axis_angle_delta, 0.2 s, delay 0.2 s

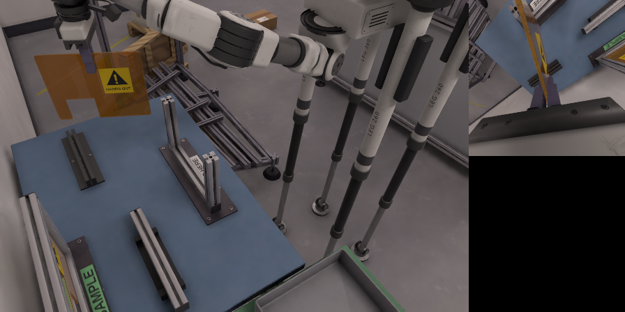R 784 -180 349, 1 2 -100, 41 91 2, 5. Base. Camera 867 624 823, -35 -59 -72, -87 50 1

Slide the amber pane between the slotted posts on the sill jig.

position: -3.1 2.9 2.8; rotation: -0.01 0.00 1.00 27.2; gripper: 0.0
base: 0.0 0.0 0.0
